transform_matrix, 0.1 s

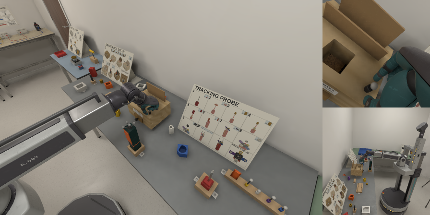R 683 -272 169, -6 4 -100, 94 -33 -7, 13, tips 15 26 122, 15 73 123, 7 36 83, -8 31 74, -18 32 66. Base. Camera 202 -598 756, 63 33 -70, 41 -91 -6
matrix: 0.333 0.941 -0.056 0.683 0.943 -0.331 0.042 -0.272 0.021 -0.067 -0.998 0.169; gripper: 0.013; thumb: 0.015 0.026 0.122; index: 0.015 0.073 0.123; middle: 0.007 0.036 0.083; ring: -0.008 0.031 0.074; little: -0.018 0.032 0.066
base: 0.000 0.000 0.000

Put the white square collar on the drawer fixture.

matrix: 0.333 0.941 -0.055 0.683 0.943 -0.331 0.042 -0.272 0.021 -0.066 -0.998 0.169; gripper: 0.012; thumb: 0.015 0.027 0.122; index: 0.015 0.070 0.123; middle: 0.007 0.036 0.085; ring: -0.008 0.032 0.077; little: -0.018 0.033 0.068
